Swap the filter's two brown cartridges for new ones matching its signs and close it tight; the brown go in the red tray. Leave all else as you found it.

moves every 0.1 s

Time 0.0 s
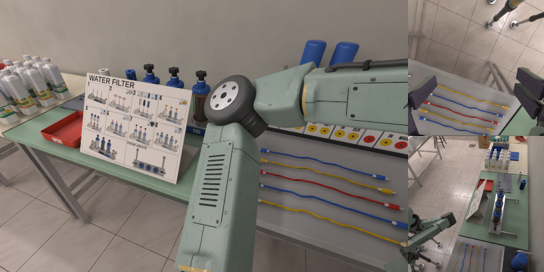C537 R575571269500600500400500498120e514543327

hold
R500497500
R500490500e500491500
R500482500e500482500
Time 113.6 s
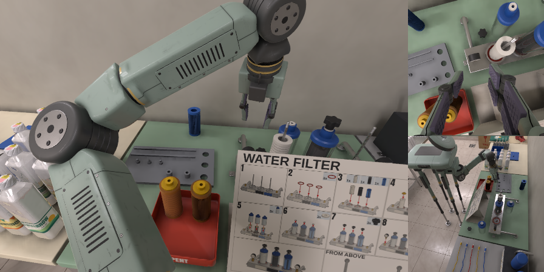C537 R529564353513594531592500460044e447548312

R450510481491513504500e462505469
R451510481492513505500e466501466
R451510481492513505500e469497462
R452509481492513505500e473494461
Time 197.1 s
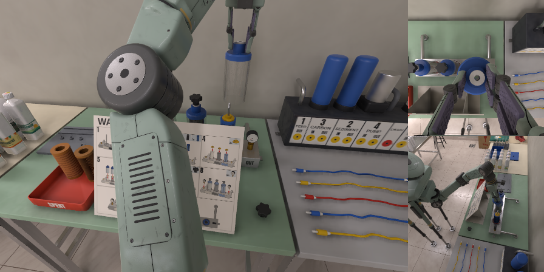C537 R522528391504594534599500487033e477529317

R492536513
R495546507
R498549503
R499549501
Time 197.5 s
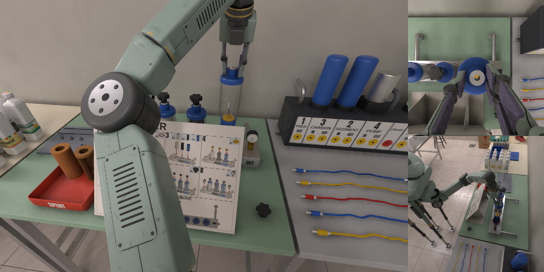C537 R520548394504594535599501488033e466539319

R500549499
R500547499
R500539500
R500531500
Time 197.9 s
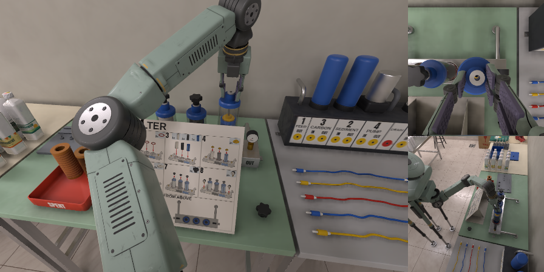C537 R520567394504594534599500487033e458550320

R501517499
hold
hold
hold
R499504501
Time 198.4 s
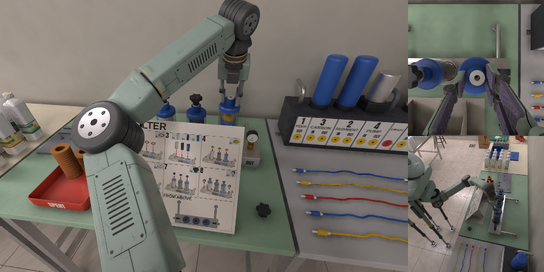C537 R520570394504594534599500488033e456552321

R498508501
R498510501
R499509500e497509501
R500509500500500500500
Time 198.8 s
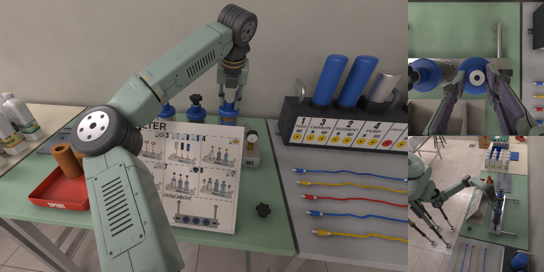C537 R520573395504594534599500487033e455555321

R500509500
R500509500
R501509500
R501506500
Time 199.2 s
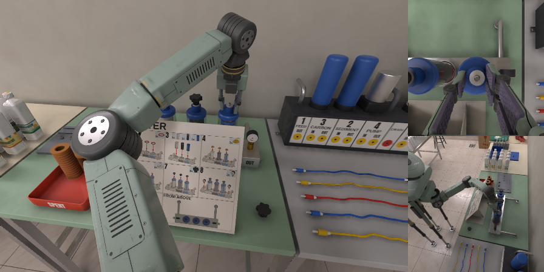C537 R520577395504594534599500487033e454557321

hold
hold
R500501500500500500511
hold
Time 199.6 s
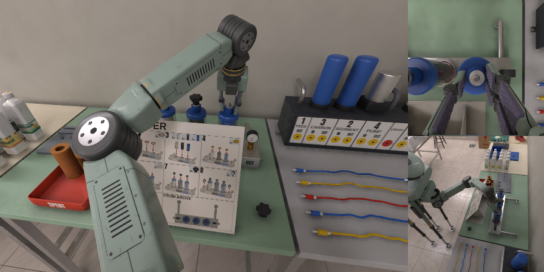C537 R520578395504594534599500487033e454558321

hold
hold
hold
hold
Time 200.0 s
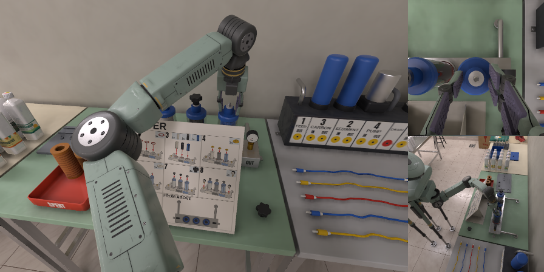C537 R520578395504594534599500487044e454558321

R500494499
R501479499
R503465494499500500500
R506459483497498499500
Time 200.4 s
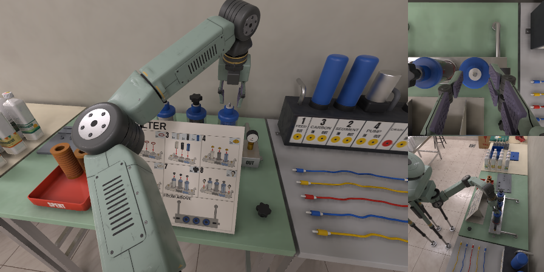C537 R521568393504594533599500488044e456553321

R510465470495497499512
R514478459494495500500
R517489452492494500500e501481491
R518495449491494500500e500481490
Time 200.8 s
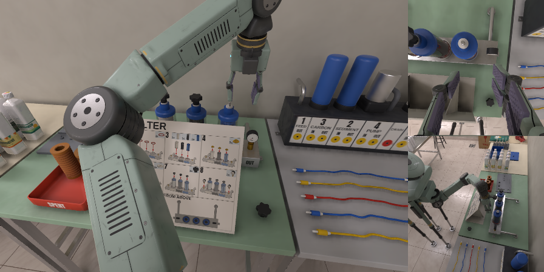C537 R527559375503597524600498495056e458544318

R518498448491494500500
R518500448491493500500
R518504449491493500500
R518508449491494500500
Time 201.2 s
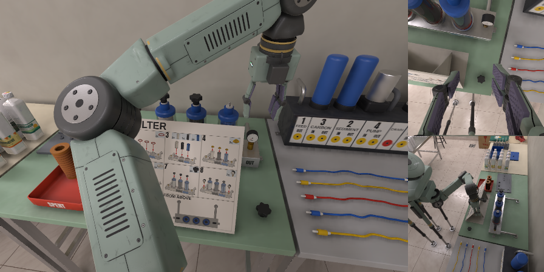C537 R535560352501599513600498505056e459539316

R517516452492494500500
R516526456492495500500
R514535461493495500500
R510543470494496500500e495517507
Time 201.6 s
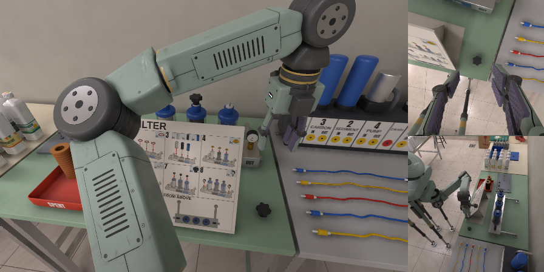C537 R541571335500600504599500513056e458540316

R507550479495497500500
R505554487
R503554494
R501554497
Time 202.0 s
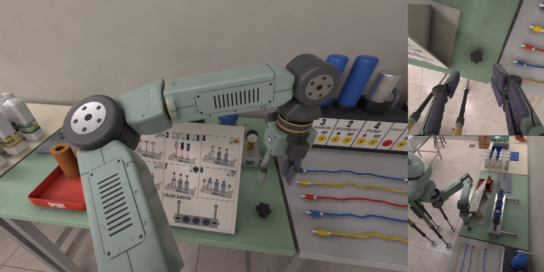C537 R543594330500600500599500515056e456549319

R500555499e493528507
R500552500
R500548500
R500538500
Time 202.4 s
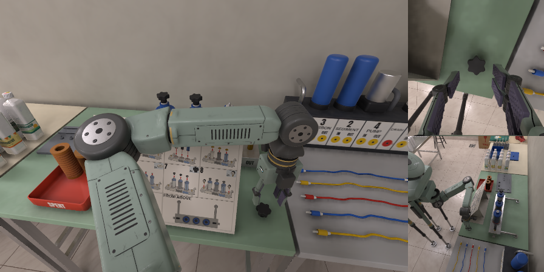C537 R543616330500600500599500515056e454559321

R500526500
R500512500
hold
hold
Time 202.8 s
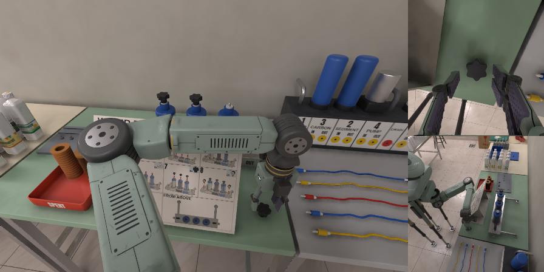C537 R543620330500600500599500515056e453562322

R500500500
R500501500
R500507501
R500515503
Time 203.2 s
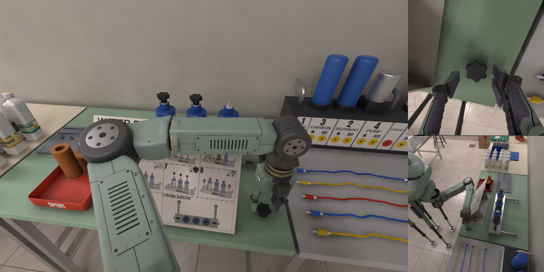C537 R543623330500600500599500515056e453563322

R500519503
R500517502500499500473
R500511500
hold
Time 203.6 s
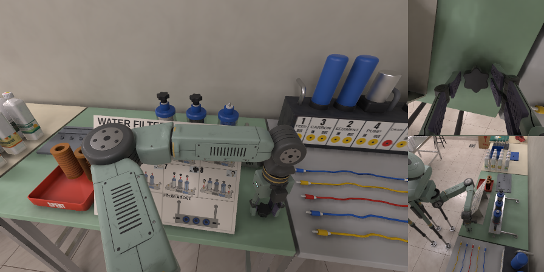C537 R543629331500600500599500516048e453566323

hold
hold
R500500500
hold
